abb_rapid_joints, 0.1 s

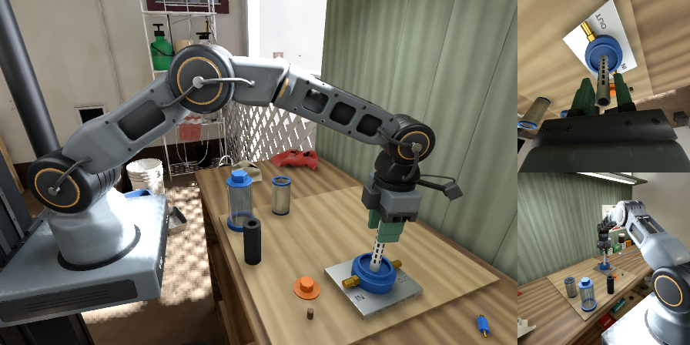R joints 16 50 63 0 67 -5, 627 -158 163, 1 0 -100, -19 -98 -1, 33. Torso joints 573. Base. Camera 293 -525 497, 20 88 -43, 97 -22 -1
MoveAbsJ [15.7,50.3,62.9,0.4,66.5,-5.0], vmax, fine, tool0;
g_MoveTo 32.9;
Set_torso [573.4];
Set_base [0.0,0.0,0.0];

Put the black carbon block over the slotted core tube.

MoveAbsJ [15.7,49.9,62.6,0.4,67.2,-5.0], vmax, fine, tool0;
Set_base [0.2,0.0,0.0];
